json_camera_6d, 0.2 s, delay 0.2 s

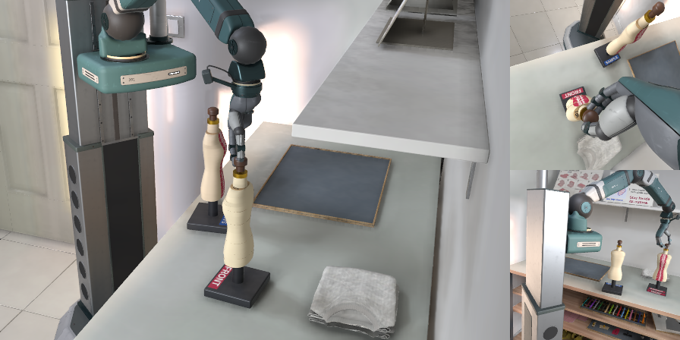R -32 -26 1315, 5 98 -21, -12 21 97, 23, tips 15 29 124, 24 66 126, 7 67 126. Base. Camera 861, 3 -91 -42
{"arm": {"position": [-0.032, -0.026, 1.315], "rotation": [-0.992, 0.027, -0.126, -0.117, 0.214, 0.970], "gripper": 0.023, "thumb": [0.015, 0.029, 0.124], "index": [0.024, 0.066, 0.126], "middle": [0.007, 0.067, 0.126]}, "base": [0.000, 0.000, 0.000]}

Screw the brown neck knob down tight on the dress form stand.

{"arm": {"position": [-0.029, -0.025, 1.315], "rotation": [-0.700, -0.318, 0.639, 0.551, 0.328, 0.767], "gripper": 0.008, "thumb": [0.015, 0.035, 0.123], "index": [0.024, 0.062, 0.124], "middle": [0.006, 0.063, 0.124]}, "base": [0.000, 0.000, 0.000]}
